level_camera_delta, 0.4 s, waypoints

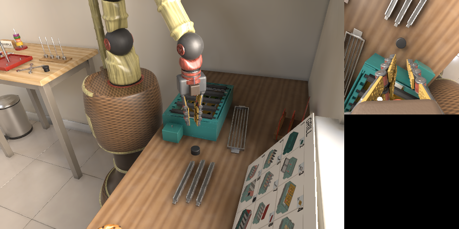R 41 538 773, 1 100 1, -98 1 -21, 23. Base. Camera 1458, -3 55 83, 100 6 0

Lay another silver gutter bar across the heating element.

R471524378498542500500 B500500500
